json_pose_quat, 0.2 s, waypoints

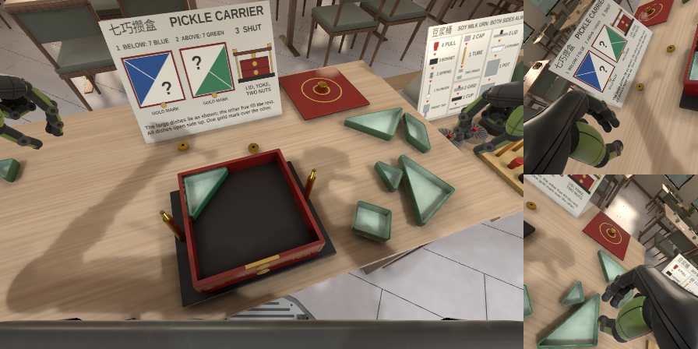R 376 -376 199, -2 0 -100, 96 29 -2, 20, tips 15 29 124, 24 64 126, 6 64 125, -10 40 66, -21 39 60. L 369 369 221, 0 -1 -100, -93 37 0, 18, tips 15 -30 124, 24 -63 125, 7 -64 125, -10 -40 66, -22 -40 59. Base. Head 0 55. Camera 92 0 499, 57 0 -82, 0 -100 0
{"right": {"position": [0.376, -0.376, 0.199], "rotation": [0.008, -0.595, -0.804, 0.005], "gripper": 0.020, "thumb": [0.015, 0.029, 0.124], "index": [0.024, 0.064, 0.126], "middle": [0.006, 0.064, 0.125], "ring": [-0.010, 0.040, 0.066], "little": [-0.021, 0.039, 0.060]}, "left": {"position": [0.369, 0.369, 0.221], "rotation": [0.004, 0.560, -0.829, 0.001], "gripper": 0.018, "thumb": [0.015, -0.030, 0.124], "index": [0.024, -0.063, 0.125], "middle": [0.007, -0.064, 0.125], "ring": [-0.010, -0.040, 0.066], "little": [-0.022, -0.040, 0.059]}, "base": [0.000, 0.000, 0.000], "head": [0.000, 0.961]}

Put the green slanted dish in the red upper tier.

{"right": {"position": [0.393, -0.385, 0.183], "rotation": [0.009, -0.669, -0.743, 0.010], "gripper": 0.012, "thumb": [0.015, 0.034, 0.123], "index": [0.023, 0.060, 0.124], "middle": [0.006, 0.062, 0.124], "ring": [-0.010, 0.040, 0.065], "little": [-0.021, 0.039, 0.059]}, "left": {"position": [0.369, 0.368, 0.221], "rotation": [0.003, 0.560, -0.829, 0.001], "thumb": [0.015, -0.030, 0.125], "ring": [-0.010, -0.040, 0.065], "little": [-0.021, -0.039, 0.059]}}
